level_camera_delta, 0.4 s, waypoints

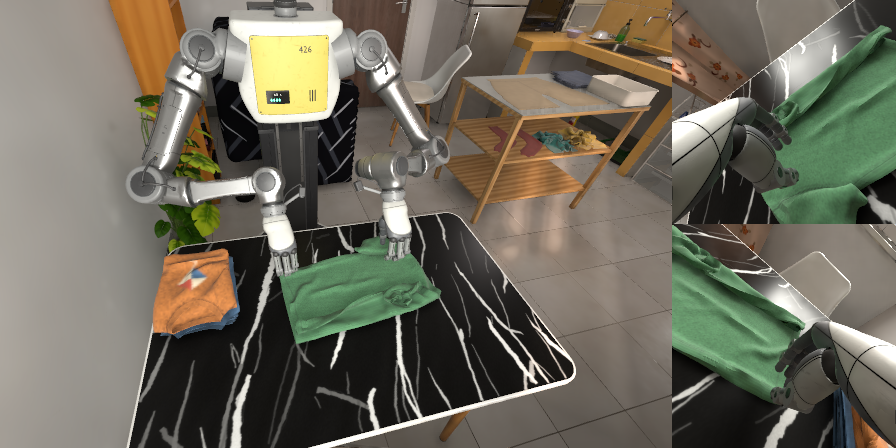R -104 676 572, 0 100 0, 31 0 -95, 22, tips 15 32 134, 25 70 135, 6 70 135, -12 70 131. L 169 648 615, -4 99 11, -31 -12 94, 36, tips 14 -24 135, 25 -77 136, 6 -77 136, -11 -77 132. Base. Camera 1461, 3 67 74, 100 -4 0

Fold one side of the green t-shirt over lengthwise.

R500500500500500500499t500499500i500500500m500500500 L531501391519500506501t500500500i500500500m500500500r500500500 B500500500
